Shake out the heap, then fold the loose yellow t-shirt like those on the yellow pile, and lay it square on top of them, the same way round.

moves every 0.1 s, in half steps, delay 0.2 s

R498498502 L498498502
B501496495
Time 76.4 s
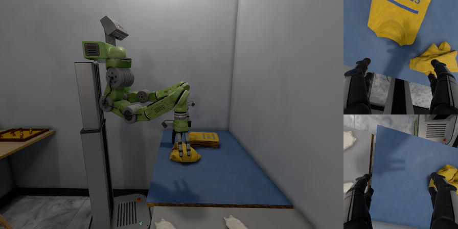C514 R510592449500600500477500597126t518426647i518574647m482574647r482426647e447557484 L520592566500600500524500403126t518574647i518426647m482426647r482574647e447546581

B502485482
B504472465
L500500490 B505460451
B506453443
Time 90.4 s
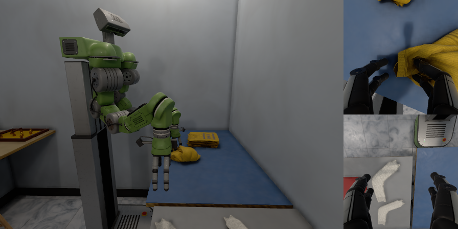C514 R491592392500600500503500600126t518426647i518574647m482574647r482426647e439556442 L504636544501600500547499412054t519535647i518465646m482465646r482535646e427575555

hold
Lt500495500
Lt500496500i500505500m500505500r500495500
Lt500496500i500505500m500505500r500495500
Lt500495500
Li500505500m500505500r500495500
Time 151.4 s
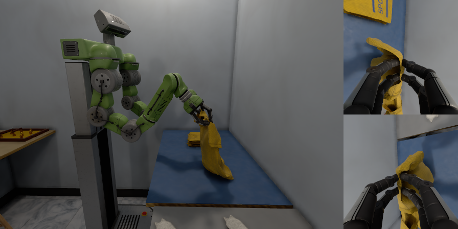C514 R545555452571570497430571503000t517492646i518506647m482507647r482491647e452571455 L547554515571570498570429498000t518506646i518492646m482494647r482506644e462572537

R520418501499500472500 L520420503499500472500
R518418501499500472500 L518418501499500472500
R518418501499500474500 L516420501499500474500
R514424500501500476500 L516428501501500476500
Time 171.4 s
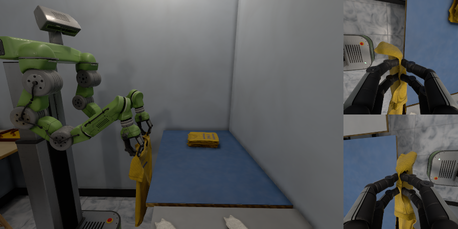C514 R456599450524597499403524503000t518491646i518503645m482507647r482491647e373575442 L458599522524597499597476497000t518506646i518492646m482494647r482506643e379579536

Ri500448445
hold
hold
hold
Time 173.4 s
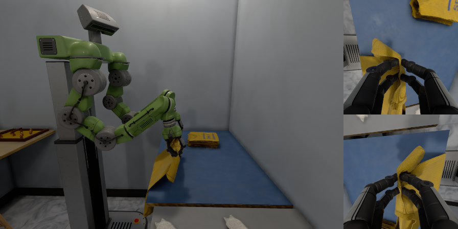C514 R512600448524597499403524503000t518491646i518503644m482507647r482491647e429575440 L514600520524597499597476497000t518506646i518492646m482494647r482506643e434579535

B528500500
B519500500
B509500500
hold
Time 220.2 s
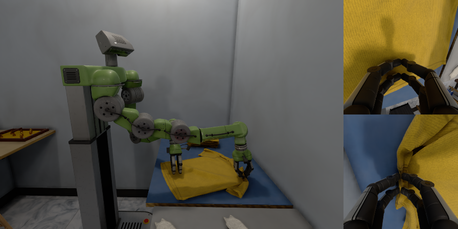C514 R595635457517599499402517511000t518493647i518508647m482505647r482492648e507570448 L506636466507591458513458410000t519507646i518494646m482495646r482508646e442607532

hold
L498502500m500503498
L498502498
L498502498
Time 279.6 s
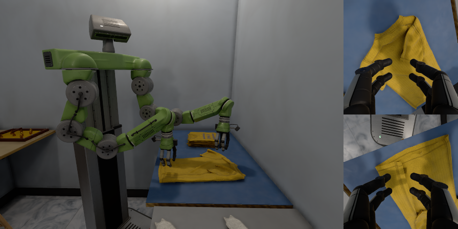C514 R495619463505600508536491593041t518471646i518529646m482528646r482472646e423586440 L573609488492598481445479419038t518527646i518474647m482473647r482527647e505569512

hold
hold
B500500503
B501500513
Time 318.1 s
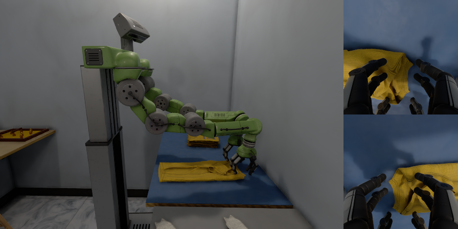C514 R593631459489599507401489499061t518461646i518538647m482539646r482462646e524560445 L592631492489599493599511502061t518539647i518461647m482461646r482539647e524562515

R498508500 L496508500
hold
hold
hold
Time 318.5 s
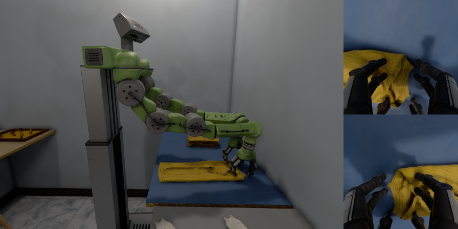C514 R593634459488599507401488499061t518461646i518538647m482539646r482462646e524561445 L592634491488599493599512502061t518539647i518461647m482461646r482539647e525561515

hold
L496498502
hold
R496498500
hold
R496496500
R496496500
hold
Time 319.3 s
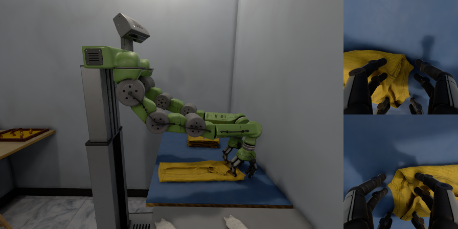C514 R593634459488599507401488499061t518461646i518538647m482539646r482462646e524561444 L592634491488599493599512502061t518539647i518461647m482461646r482539647e525561515

hold
L496498502
R496500500 L496500502
R496502500
L494500500
L494500500
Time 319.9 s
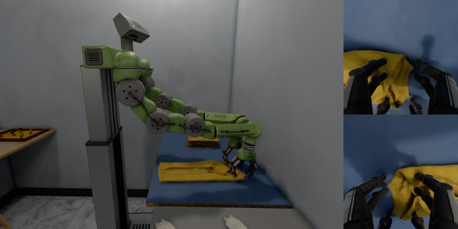C514 R592635459488599507401488499061t518461646i518538647m482539646r482462646e524561444 L592635491488599493599512501061t518539647i518461647m482461646r482539647e525561515

R496500500
L496500502
hold
R498500502 L496500502
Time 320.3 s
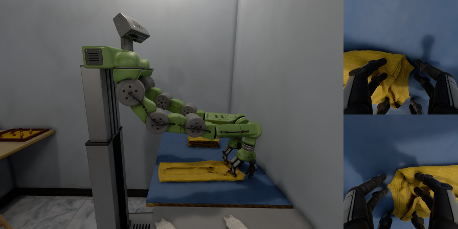C514 R592635459488599507401488499061t518461646i518538647m482539646r482462646e524561444 L592635491488599493599512501061t518539647i518461647m482461646r482539647e525561515

hold
R496500500
hold
hold
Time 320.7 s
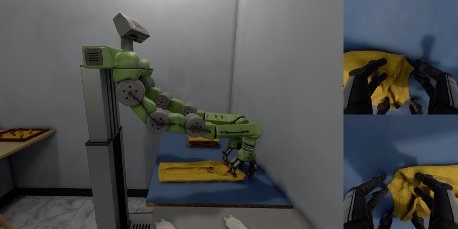C514 R593635459488599507401488499061t518461646i518538647m482539646r482462646e524561445 L592635491488599493599512502061t518539647i518461647m482461646r482539647e525561515

hold
R496500502 L494500500
R496502502
R496504500
R496504500 L496500502
R496504500
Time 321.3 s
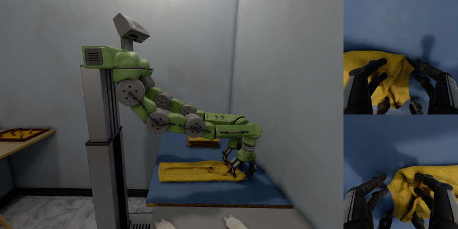C514 R592636459488599507401488499061t518461646i518538647m482539646r482462646e524562445 L592636491488599493599512502061t518539647i518461647m482461646r482539647e525561515

hold
R494504502 L496500502
hold
Ri500501500 L496500500
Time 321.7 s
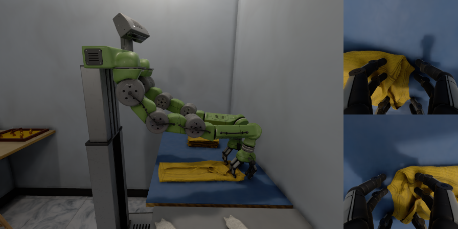C514 R592637459489599507401489499061t518462646i518539647m482539646r482462646e524562445 L592636491488599493599512502061t518539647i518461647m482461646r482539647e525561515

Rt500499501
hold
L496500502
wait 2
R496504500t500505500i500495500m500495500r500505500 Lt500495500i500505500m500505500r500495500
hold
R494502500t500505500i500495500m500495500 Lt500495500i500505500m500505500r500495500
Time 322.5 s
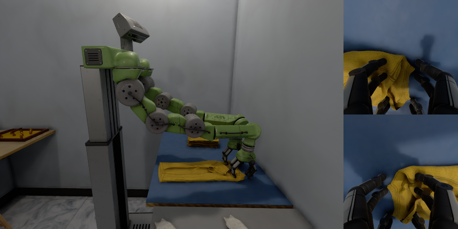C514 R593636459489599507401489499061t519462647i518539647m482538646r482462646e524562445 L592636491488599493599512502061t518538647i518462647m482462647r482538647e525561515

Rt500505500i500495500m500495500r500505500 Lt500495500i500505500m500505500r500495500
Rt500505500i500495500m500495500r500505500 Lt500495500i500505500m500505500r500495500
Rt500505500i500495500m500495500 Lt500495500i500505500m500505500r500495500
Rt500505500i500495500m500495500r500505500 Lt500495500i500506500m500505500r500495500
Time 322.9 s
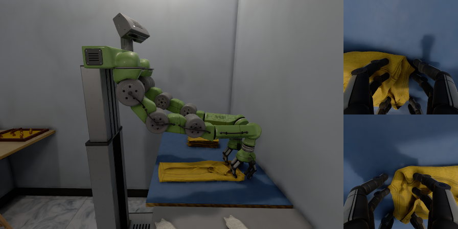C514 R593636459489599507401489499050t519467647i518533647m482532647r482468646e524562445 L592636491488599493599512501049t518533647i518468647m482468647r482532647e525561515

Rt500505500i500495500m500495500r500505500 Lt500495500i500506500m500505500r500495500
Rt500505500i500495500m500495500r500505500 Lt500495500i500506500m500505500r500495500
Rt500505500i500494500m500495500r500505500 Lt500495500i500506500m500505500r500495500
Rt500505500i500494500m500495500r500505500 Lt500495500i500506500m500505500r500495500
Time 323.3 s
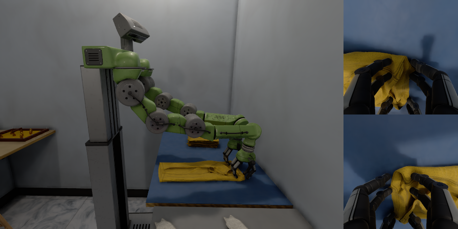C514 R592637459488599507401489499040t519472647i518529647m482527647r482473646e524562445 L592637491488599493599512502038t518527647i518473647m482473647r482527647e525561515

Rt500505500i500494500m500495500r500505500 L496500500t500495500i500506500m500505500r500495500
Rt500505500i500494500m500495500r500505500 Lt500495500i500506499m500505500r500495500
Rt500505500i500494500m500495500r500505500 Lt500495500i500507499m500505500r500495500
Rt500505500i500494500m500495500r500505500 L496500502t500495500i500506499m500505500r500495500
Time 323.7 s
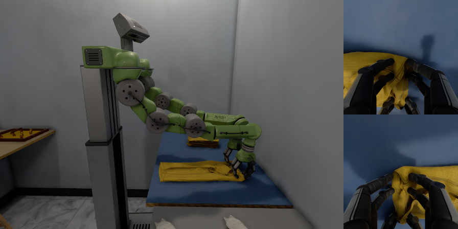C514 R592637459488599507401488499029t519478647i518524647m482521647r482479646e524562445 L592637491488599493599512502026t518521647i518479647m482479647r482521647e525561515

Rt500505500i500494499m500495500r500505500 Lt500495500i500505500m500505500r500495500
R498502500t500505500i500493499m500495500r500505500 Lt500495500i500505500m500505500r500495500
Rt500505500m500495500r500505500 L496500502t500495500i500505500m500505500r500495500
Rt500505500i500494500m500495500r500505500 Lt500495500i500506500m500505500r500495500
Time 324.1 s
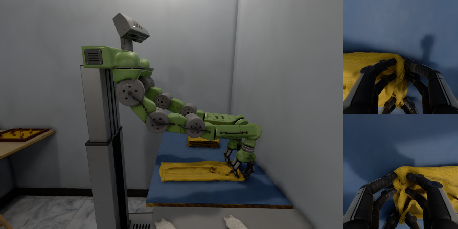C514 R592637459488599507401488499019t519484647i518519647m482516647r482484647e524562445 L592637491488599493599512502016t518516647i518483647m482484647r482516647e525561515

Rt500505500i500495500m500495500r500505500 Lt500494500i500506500m500506500r500495500
Rt500506500i500494500m500494500r500506500 Lt500494500i500507500m500506500r500494500
Rt500506500i500493500m500494500r500506500 Lt500494500i500508499m500506500r500494500
Rt500506499i500496499m500493499r500506499 Lt500493499i500504498m500507499r500494499
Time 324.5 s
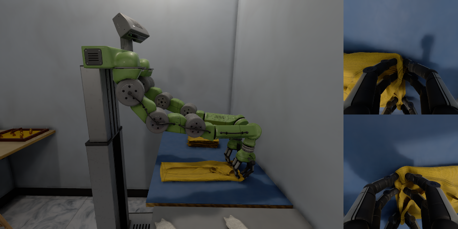C514 R592637459488599507401488499011t519490647i518517647m482512647r482488647e524561445 L592637491488599493599512502009t518511647i518485648m482488647r482511647e526561515

R498502500t500507499i500498499m500493499r500507499 Lt500492499m500508499r500493499
Rt500507499m500492499r500508499 Lt500497499i500503498m500509499r500492499
Rm500492499 Lt500499499m500504499
Rt500502499i500496499m500495498r500505498 Lt500496498i500505498m500507497r500495497
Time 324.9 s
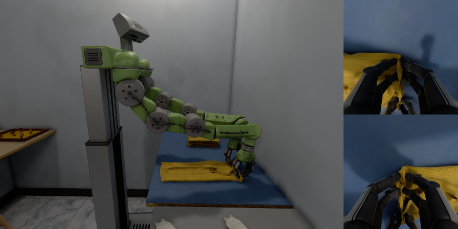C514 R592636459488599507401488499006t519495647i518517648m482509648r482490648e524561445 L592637491488599493599512502006t518507648i518485648m482490649r482509648e526561515

Rt500519489i500469485m500469481r500530482 Lt500478489i500530485m500532481r500470482
R496502500t500533475i500450464m500450457r500549458 Lt500463474i500549463m500551457r500452458
Rt500541462i500443444m500443436r500556437 Lt500456461i500557443m500557437r500445438
Rt500540463i500443445r500556438 Lr500445439
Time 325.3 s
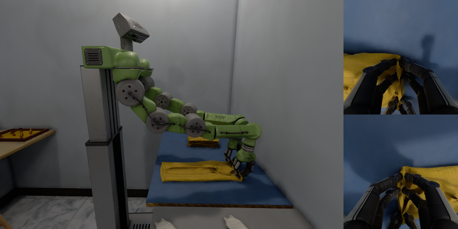C514 R592636459488599507401488499000t519499645i518515647m482508648r482492648e524561445 L592637491488599493599512501002t518504646i518486647m482491648r482507647e526561515

Rr500556439 Lt500458462i500557444r500445440
Rt500539464i500443446m500444438 Lm500557439
L496502502t500459463
R496502500
hold
hold
Li500557445
hold
hold
hold
hold
hold
R496504500
hold
R496502500
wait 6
R494496500 L494496502
R490486500 L490486502
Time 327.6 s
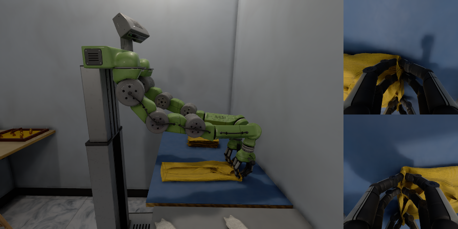C514 R592637459488599507401488499000t519500645i518515646m482508648r482492647e524562445 L592637491488599493599512501002t518503646i518486647m482491647r482507647e526561515

R486476500500498500500 L484474499
R482466499 L478464499
R474456499 L472456501500498498500
R468452499 L468454501
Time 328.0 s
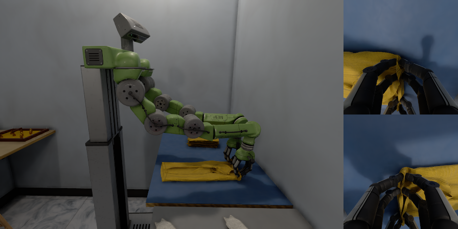C514 R590632459488599507401488498000t519500645i518515646m482508648r482492647e521562444 L590632491488599493599512501002t518503646i518486647m482491647r482507647e522565516

R466456499500500498500 L464454501500500498500
R464458499500500496500 L462456501500500496500
R460458499500500496500 L460458501500500496500
R460458499 L460460499500500496500
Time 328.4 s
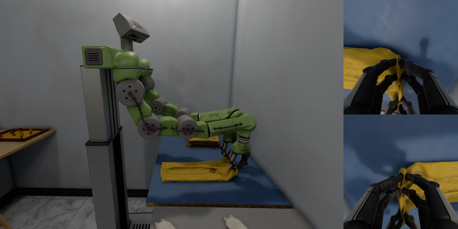C514 R584623459490599507400491498000t519500645i518515646m482508648r482492647e513564443 L583623491491599493600509502002t518503646i518486647m482491647r482507647e514571517

R458460499500500498500 L460462499
R458462499500500496500 L458462499500500496500
R458464499498500496500 L458462499500500496500
R458462501498500496500 L458462501502500494500
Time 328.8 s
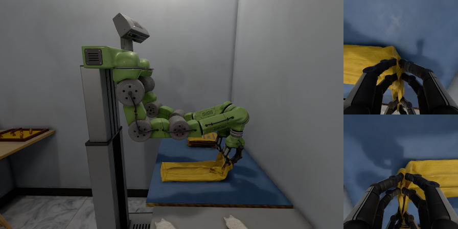C514 R575615459494600507400494498000t519500645i518515646m482508648r482492647e503564443 L575615491495600492600506502002t518503646i518486646m482491647r482507647e507573517

R458460501500500494500 L458462501502500494500
R458460499500500492500 L458460501500500494500
R458462499500500492500 L458460499500500492500
R458462499500500494500 L458462499500500492500
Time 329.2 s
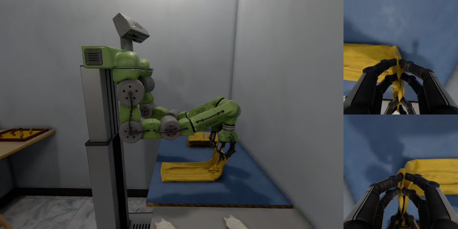C514 R567606458499600507400499498000t519500645i518515646m482508648r482492647e493563442 L566607491500600493600501502002t518504646i518486646m482491647r482507647e498572519

R458462501500500494500e460500495 L456464501500502492500
R456464499500500492500e460508495 L456466501500500492500
R454468498500500492500e456512495 L454468500500500492500
R450472498500500490500e454516494 L452470498500500490500
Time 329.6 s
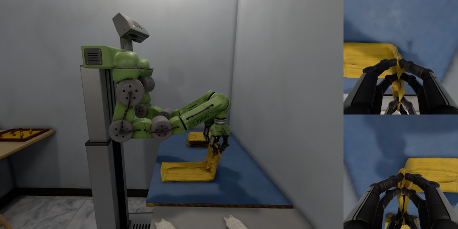C514 R558598458506600507400506498000t519500645i518515646m482508647r482492647e484564440 L557599491507600493600494502002t518504646i518486646m482491647r482507647e489570520

R448476498498500488500e450522494 L448474498502500488500
R448478498498500486500e452526492 L448478498502500486500e439488516
R452478500500500488500 L452480498500500486500e441490518
R458484501500500490500e476504495 L458484499500500488500e455504515
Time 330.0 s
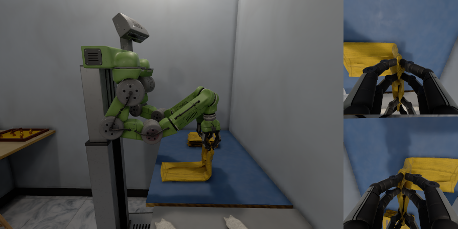C514 R548593458515599507401515498000t519500645i518515646m482508647r482492647e473569439 L547593490516599494599485502002t518504646i518486646m482491647r482507647e477570523

R468492499500500492500 L468490501500500492500
R478494499500500494500 L478494501500500494500
R488498500 L488498500m500556440
R494498500
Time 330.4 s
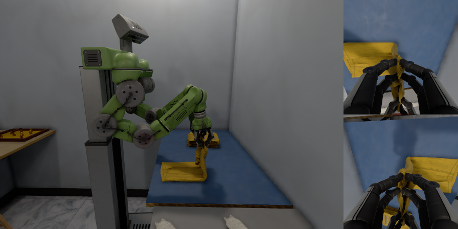C514 R541590458522597508402522498000t519500645i518515646m482507647r482492647e465572438 L540591490523597493597477502002t518504646i518486646m482492647r482508647e469571526

R498500500500500500500
R498500500
hold
hold
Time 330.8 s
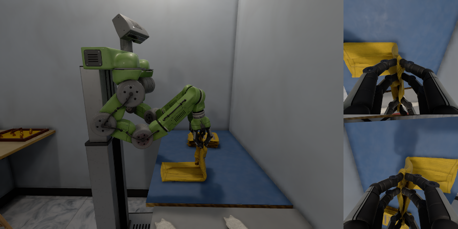C514 R541591458522597507403522498000t519500645i518515646m482507647r482492647e465572437 L540591490523597494597477502002t518504646i518486646m482492647r482508647e469571526

hold
hold
R500500500 L498500500
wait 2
L498498500
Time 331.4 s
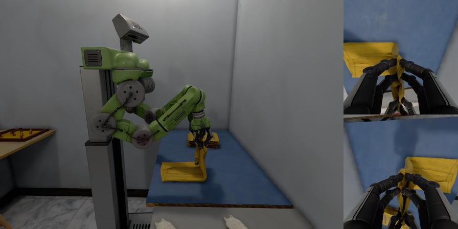C514 R541591458522597507402522498000t519500645i518515646m482507647r482492647e465572437 L540591490523597494597477502002t518504646i518486646m482492647r482508647e469571526

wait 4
R500500502 L500500500 B499500500
R502500502 L502498500 B498500500
R504498500 L504498500 B497500500
R506498500 L506498502 B496500500
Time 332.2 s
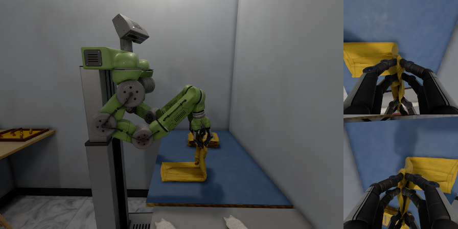C514 R541591458522597507402522498000t519500645i518515646m482507647r482492647e465572438 L540591490523597494597478502002t518504646i518486646m482492647r482508647e469571525

R508498500 L508498502 B495500500
R508498500 L508498500 B494500500
R510498500 L510500500 B494500500
R512498502 L514498502 B493499500
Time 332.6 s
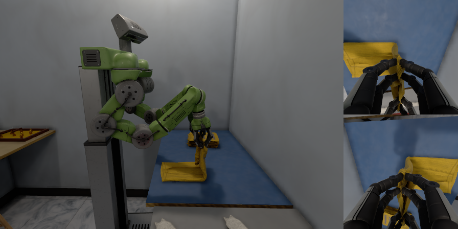C514 R541591458522597507402522498000t519500645i518515646m482507647r482492647e465572438 L540591490523597494597477502002t518504646i518486646m482492647r482508647e469571525

R514500502 L516498503 B492499500
R516498501 L516498501 B491500500
R518498501 L516498501 B490500500
R520498503 L518498503 B489500500
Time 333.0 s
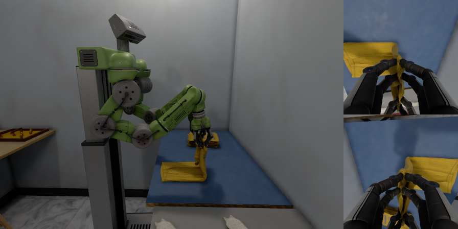C514 R541591458522597507402522498000t519500645i518515646m482507647r482492647e465572438 L541591490522597494597478502002t518504646i518486646m482492647r482508647e468571524

R520498503 L520500503 B489499500
R520498501 L522498501 B488500500
R522498501 L522498501 B488500500
R524498501500500498500 L524498503 B487500500
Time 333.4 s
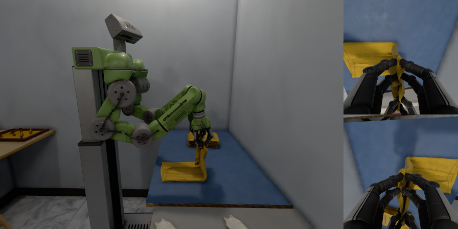C514 R541591458522597507402522498000t519500645i518515646m482507647r482492647e464571439 L540591490523597494597478502002t518504646i518486646m482492647r482508647e467570522

R526498503 L526498503 B486499500
R526498503 L526500503 B485499500
R526498501 L526498501 B485499500
R528498501 L528498501 B485500500
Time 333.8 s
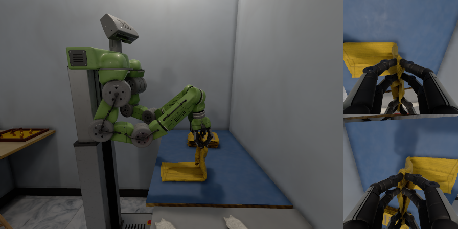C514 R542591458522597507403522498000t519500645i518515646m482507647r482492647e464571440 L541591490522597494597478502002t518504646i518486646m482492647r482508647e466570521

R530498501 L530496503 B485500500
R530498503 L530498505 B484499500
R532498503 L530498503 B483499500
R530498501 L530498501 B483499500
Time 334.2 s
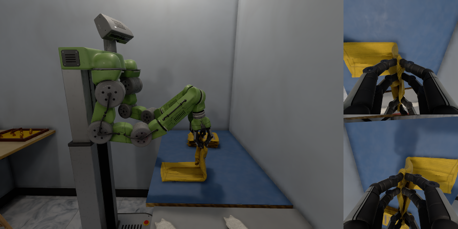C514 R542591458522597507403522498000t519500645i518515646m482507647r482492647e463570440 L541591490522597494597478502002t518504646i518486646m482492647r482508647e465569519

R530498501 L530498501 B483500500
R532498503 L532498503 B483500500
R534498503 L534498503 B482500500
R532498503 L534498505 B482499500
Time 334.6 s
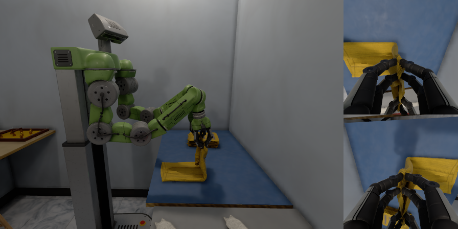C514 R542591458522597507403522498000t519500645i518515646m482507647r482492647e463569441 L540591490522597494597478502002t518504646i518486646m482492647r482508647e463567518

R532498501 L532498503 B482499500
R532498501 L532498501 B483499500
R534498501 L532498501 B483499500
R534498503 L534498503 B482499500
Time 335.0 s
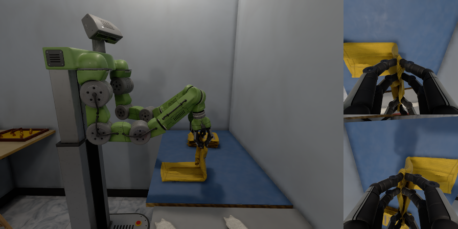C514 R542591458522597507403522498000t519500645i518515646m482507647r482492647e462568441 L540591490522597494597478502002t518504646i518486646m482492647r482508647e462566516

R534498503 L534498503 B482500500
R530498503 L532496503 B482500500
R530496503 L530496503 B483500500
R532498503 L532498503 B483499500
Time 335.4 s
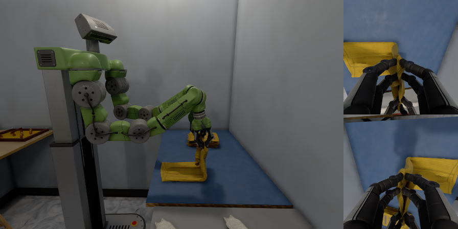C514 R542591458522597507402522498000t519500645i518515646m482507647r482492647e461566442 L541591490522597494597478502002t518504646i518486646m482492647r482508647e460563515

R532496501 L532498503 B483499500
R530498501 L532498503 B483499500
R528498501 L528498501 B484500500
R528498503 L526498501 B485500500
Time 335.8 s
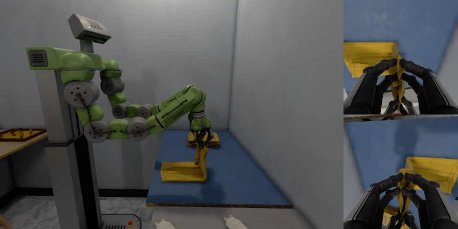C514 R542591458522597507402522498000t519500645i518515646m482507647r482492647e459564442 L541591490522597494598478502002t518504646i518486646m482492647r482508647e459561514

R528498503 L528498505 B484499500
R528498503 L528498503 B485499501
R524498501 L526498501 B486499501
R524496501 L524498501 B486500500
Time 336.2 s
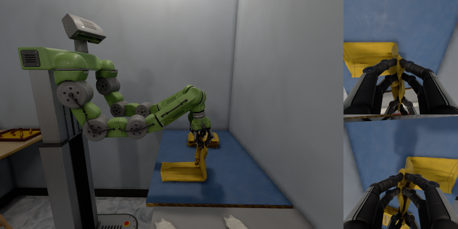C514 R542591458522597507402522498000t519500645i518515646m482507647r482492647e458561442 L541591490522597494597478502002t518504646i518486646m482492647r482508647e457558513

R524498501 L524498503 B486500499
R522498503 L522498505 B487500500
R520498503 L520496505 B488499500
R520498503 L520498503 B489499500
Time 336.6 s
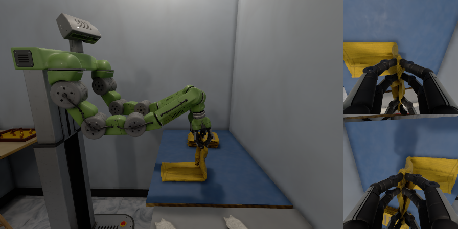C514 R542591458522597507403522498000t519500645i518515646m482507647r482492647e456558442 L541591490522597494597478502002t518504646i518486646m482492647r482508647e455555513

R518498499 L518498501 B490500500
R516498499 L516498501 B491500500
R516498503 L516498503 B491500500
R514496502 L514496502 B491500500
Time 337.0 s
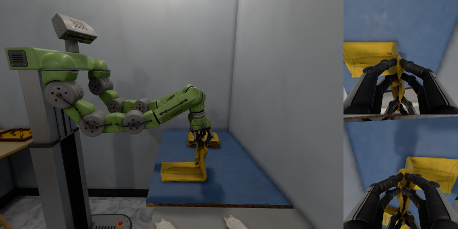C514 R542591458522597507403522498000t519500645i518515646m482507647r482492647e455555442 L541591490522597494597478502002t518504646i518486646m482492647r482508647e454552512

R510498500 L510498500 B492500500
R508496500 L508498502 B494499500
R508498500 L508496500 B495499500
R508498500 L508500500 B495500500
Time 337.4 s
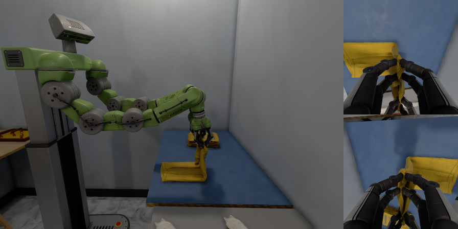C514 R541591458522597507403522498000t519500645i518515646m482507647r482492647e454553442 L540591490523597494597478502002t518504646i518486646m482492647r482508647e453549512

R506500500 L506498500 B496500500
R504496502 L502498504 B497500500
L500496504 B498500500
L500498502
